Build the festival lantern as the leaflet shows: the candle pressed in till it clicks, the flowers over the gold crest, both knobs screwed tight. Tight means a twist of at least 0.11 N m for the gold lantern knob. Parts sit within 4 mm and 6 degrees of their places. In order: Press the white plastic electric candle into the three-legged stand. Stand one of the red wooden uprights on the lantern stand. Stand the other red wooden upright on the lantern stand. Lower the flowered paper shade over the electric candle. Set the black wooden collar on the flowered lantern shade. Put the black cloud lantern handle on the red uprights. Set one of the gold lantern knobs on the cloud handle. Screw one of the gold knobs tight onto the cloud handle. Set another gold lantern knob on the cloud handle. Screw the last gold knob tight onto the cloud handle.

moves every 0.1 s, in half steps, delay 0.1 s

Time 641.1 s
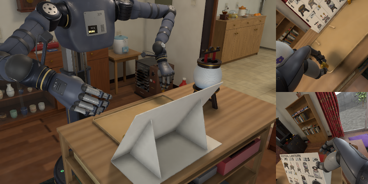C525 R475575402573548548556499417034t515523625i521571625m504571625r488572622l472574609e377574458 L535638564500600500464500593016t515471624i524441626m507439625r490460563l479461556e548552654

Li498509497r500500497l500500498
Lr500500497l500500498
hold
L500500500r500499497l500499498
R500504500e498494500 L500494500e500484500
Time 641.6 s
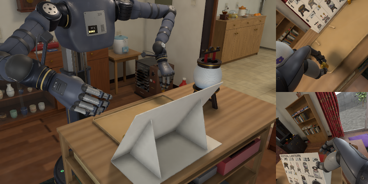C525 R475576402573548548556499417034t515523625i521571625m504571625r488572622l472574609e377574458 L535638564500600500464500593016t515471624i524441626m507439625r490460559l479460553e548552654

Re498488502 L500486500e500476500
Re500484504 L500480500e500472502
Re501480506 L498476500t503485496r500499499l500499499e498468502
Re501476506 L498470500e498464502
Re501474506 L500466500e498460502
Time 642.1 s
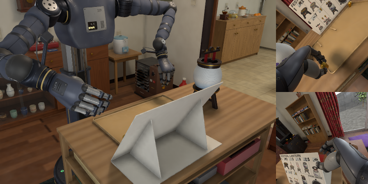C525 R476576402573548549556499417034t515523625i521571625m504571625r488572622l472574609e377571459 L535632564500600500464500593016t515471624i524441626m507439625r490459557l478459551e548546654

Re501474506 L500464500r499498499e498458504
Re503474506 L500466500e498458504
Re503474506 L498468500e498460502
Re503476506 L498470500e498464502
R498502500e502480504 L500476500e498468504
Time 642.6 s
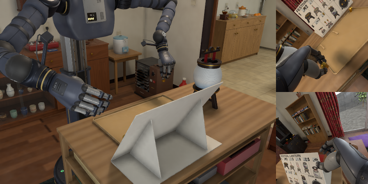C525 R476576402573548548556499417034t515523625i521571625m504571625r488572622l472574609e378565461 L535622564500600500464500593016t515471624i524441626m507439625r490457556l478458551e548536654

Re500484502 L500482500e498476504
R500500500 L500490500e498484504
hold
hold
L500498500t504484495m499506498
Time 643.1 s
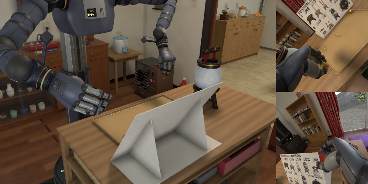C525 R475576402573548548556499417034t515523625i521571625m504571625r488572622l472574609e379562462 L535618564500600500464500593016t515471624i524441626m507439625r490457556l478458551e548531654

L508482497500488500500
L517466492500474500500
L533454486500450500500
L546446483500430502500
R500504498 L556442480500420502500t501485496i498510497
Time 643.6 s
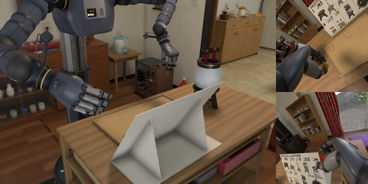C525 R475575402573548548556499417034t515523625i521571625m504571625r488572622l472574609e379562462 L541610562500600500439500579015t516471624i524441626m506439625r490457556l478458551e548530654

L560440478500416500500e530490443
L562442477500414498500e532488426
L562442477500414500500e530488420
R500502500 L560442478500414500500e528484419
L560442478500414500500
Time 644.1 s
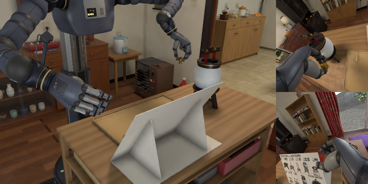C525 R475576402573548548556499417034t515523625i521571625m504571625r488572622l472574609e379562462 L557594557499600498401499512016t516471624i525441626m506439625r490457556l478458551e556529638

L562440475502414500500
L562442475502414500500e515470416
Re498498500 L562444475500414500500e509444417
L562444475500416498500e502426419
L556450478502424498500e494426426
